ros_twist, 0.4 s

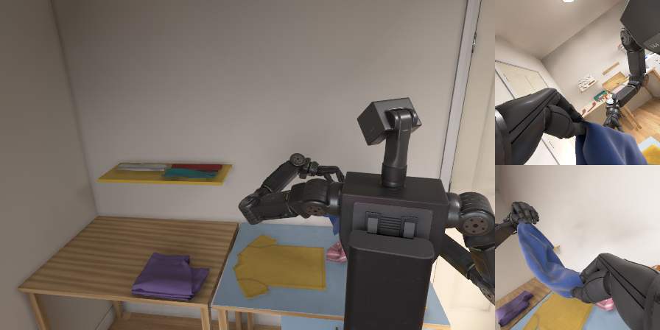R 414 18 1104, -29 89 -34, 90 37 21, 0, tips 10 36 104, 15 42 105, 3 40 106, -11 38 102, -24 40 92. L 434 175 1283, -4 -62 -79, -15 78 -60, 0, tips 12 -31 106, 16 -42 105, 5 -42 107, -10 -38 103, -23 -40 92. Base. Camera -947 55 1906, 87 33 -36, 34 -94 -5

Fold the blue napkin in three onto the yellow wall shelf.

right_twist: {linear: {x: 0.013, y: -0.016, z: 0.069}, angular: {x: -0.32, y: -0.43, z: -0.21}}
right_gripper: {position: 0.000}
right_thumb: {thumb_x: 0.000, thumb_y: 0.000, thumb_z: 0.000}
right_index: {index_x: 0.000, index_y: 0.000, index_z: 0.000}
right_middle: {middle_x: 0.000, middle_y: 0.000, middle_z: 0.000}
right_ring: {ring_x: 0.000, ring_y: 0.000, ring_z: 0.000}
right_little: {little_x: 0.000, little_y: 0.000, little_z: 0.000}
left_twist: {linear: {x: -0.014, y: 0.063, z: -0.039}, angular: {x: -0.07, y: 0.04, z: 0.13}}
left_gripper: {position: 0.000}
left_thumb: {thumb_x: 0.000, thumb_y: 0.000, thumb_z: 0.000}
left_index: {index_x: 0.000, index_y: 0.000, index_z: 0.000}
left_middle: {middle_x: 0.000, middle_y: 0.000, middle_z: 0.000}
left_ring: {ring_x: 0.000, ring_y: 0.000, ring_z: 0.000}
left_little: {little_x: 0.000, little_y: 0.000, little_z: 0.000}
cmd_vel: {linear: {x: 0.000, y: 0.000}, angular: {z: 0.000}}
